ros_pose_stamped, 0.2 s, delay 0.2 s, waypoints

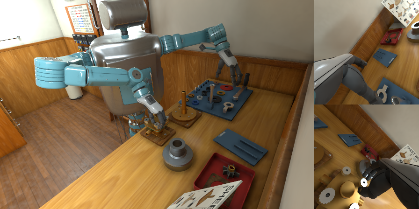R 438 -25 945, 0 -1 -100, 96 30 -1, 31, tips 15 24 124, 24 70 125, 6 70 125. L 444 357 1052, 0 0 -100, -100 0 0, 96, tips 15 12 123, 24 -106 124, 6 -106 125. Base. Camera 959 -231 1397, -78 33 -54, 44 89 -9
right_pose: {position: {x: 0.4382, y: -0.0255, z: 0.9450}, orientation: {x: 0.594, y: 0.805, z: -0.004, w: 0.001}}
right_gripper: {position: 0.0310}
right_thumb: {thumb_x: 0.0154, thumb_y: 0.0240, thumb_z: 0.1243}
right_index: {index_x: 0.0242, index_y: 0.0699, index_z: 0.1249}
right_middle: {middle_x: 0.0062, middle_y: 0.0700, middle_z: 0.1248}
left_pose: {position: {x: 0.4442, y: 0.3566, z: 1.0517}, orientation: {x: 0.705, y: -0.709, z: 0.001, w: 0.002}}
left_gripper: {position: 0.0960}
left_thumb: {thumb_x: 0.0146, thumb_y: 0.0121, thumb_z: 0.1230}
left_index: {index_x: 0.0241, index_y: -0.1059, index_z: 0.1242}
left_middle: {middle_x: 0.0064, middle_y: -0.1063, middle_z: 0.1251}
base: {forward: 0.0000, left: 0.0000, turn_left: 0.000}

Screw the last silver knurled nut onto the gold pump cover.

right_pose: {position: {x: 0.4382, y: -0.0255, z: 0.9390}, orientation: {x: 0.257, y: 0.966, z: -0.003, w: 0.000}}
right_gripper: {position: 0.0227}
right_thumb: {thumb_x: 0.0154, thumb_y: 0.0290, thumb_z: 0.1243}
right_index: {index_x: 0.0242, index_y: 0.0669, index_z: 0.1249}
right_middle: {middle_x: 0.0062, middle_y: 0.0662, middle_z: 0.1249}
left_pose: {position: {x: 0.4434, y: 0.3560, z: 1.0513}, orientation: {x: 0.710, y: -0.704, z: -0.001, w: 0.000}}
left_thumb: {thumb_x: 0.0147, thumb_y: 0.0121, thumb_z: 0.1232}
left_index: {index_x: 0.0242, index_y: -0.1054, index_z: 0.1243}
left_middle: {middle_x: 0.0063, middle_y: -0.1065, middle_z: 0.1251}
base: {forward: -0.0001, left: 0.0001, turn_left: 0.000}
